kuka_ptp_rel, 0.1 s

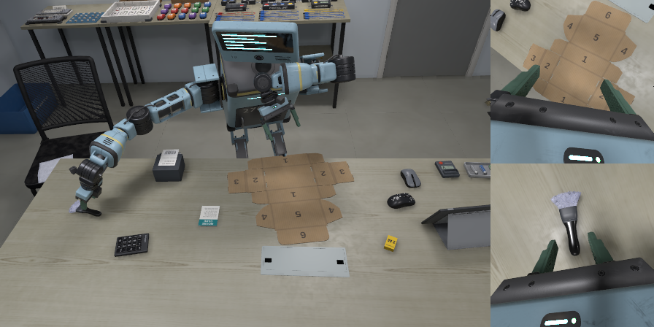R joints 120 69 -94 39 -109 85 -90, 429 -810 75, -20 -36 -91, -88 48 1, 55. L joints 153 6 -90 105 -83 107 -79, 440 13 277, 41 30 -86, 16 -95 -26, 110. Torso joints 316. Base. Camera 1595 -307 1169, -74 10 -66, 19 98 -6

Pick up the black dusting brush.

R: PTP_REL {A1 -0.28, A2 -0.25, A3 0.02, A4 -0.59, A5 0.16, A6 -0.30, A7 -0.24}
